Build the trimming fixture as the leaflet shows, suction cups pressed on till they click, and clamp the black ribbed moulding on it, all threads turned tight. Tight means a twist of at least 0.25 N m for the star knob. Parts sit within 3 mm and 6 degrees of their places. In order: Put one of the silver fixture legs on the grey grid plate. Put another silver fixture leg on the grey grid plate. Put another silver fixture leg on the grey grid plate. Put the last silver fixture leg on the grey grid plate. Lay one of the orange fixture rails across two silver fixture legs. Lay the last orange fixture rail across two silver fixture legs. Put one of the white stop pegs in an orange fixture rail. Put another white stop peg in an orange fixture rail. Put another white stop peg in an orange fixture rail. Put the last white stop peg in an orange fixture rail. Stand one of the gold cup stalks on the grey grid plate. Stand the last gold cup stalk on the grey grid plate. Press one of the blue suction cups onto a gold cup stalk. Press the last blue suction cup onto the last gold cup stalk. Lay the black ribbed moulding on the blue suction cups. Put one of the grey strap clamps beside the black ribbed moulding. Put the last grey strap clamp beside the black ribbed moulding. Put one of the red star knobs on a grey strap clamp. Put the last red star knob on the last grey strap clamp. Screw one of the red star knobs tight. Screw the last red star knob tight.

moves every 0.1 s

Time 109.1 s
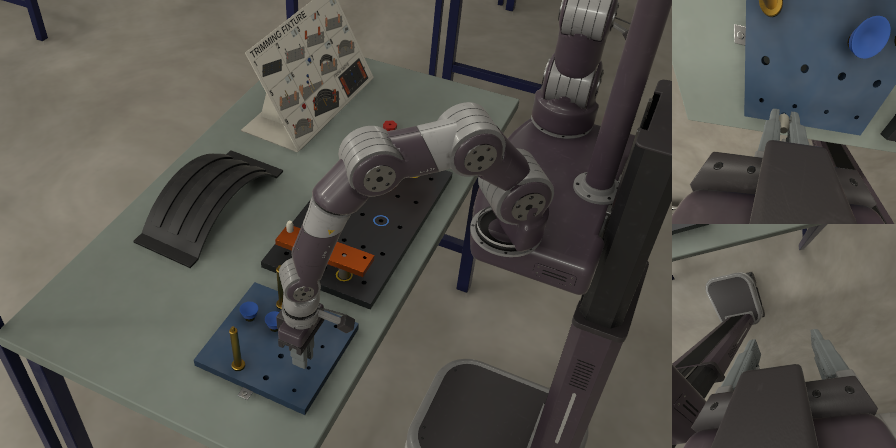C544 R640755644500600500545500589074e622645603 L479811478499600500544501590014e509691485

Re501499502 L523489547e511484530
L524490548
L524489548
L524490548
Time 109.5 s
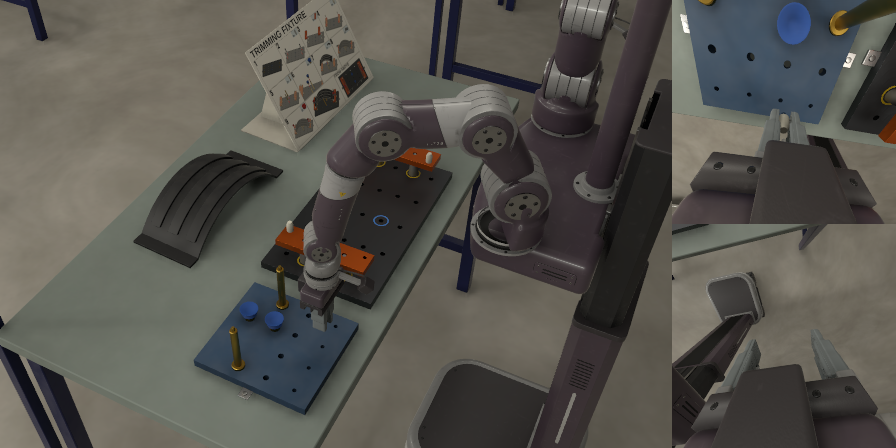C544 R640755644500600500545500589074e623645603 L490806500500600499544501590014e514684498

L523489548
L523490548
L523490548
L524490548
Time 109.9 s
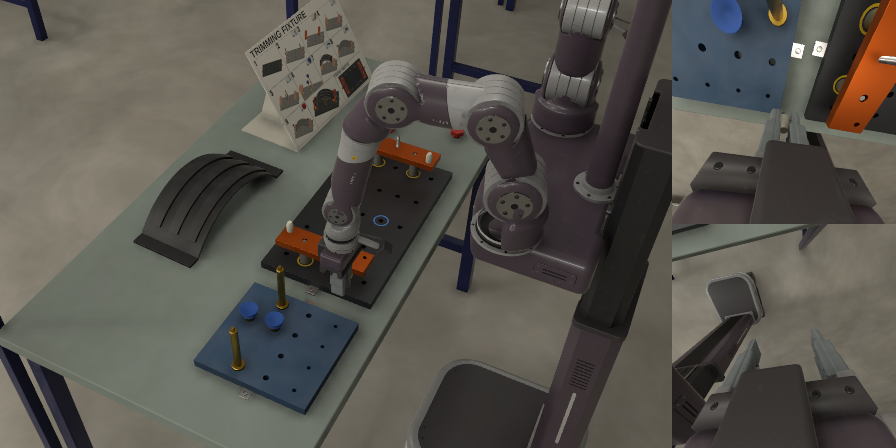C544 R640755644500600500545500589074e623645603 L499801519500600499544501590014e519678512

L524490548
L524490547
L522491544
L519493538
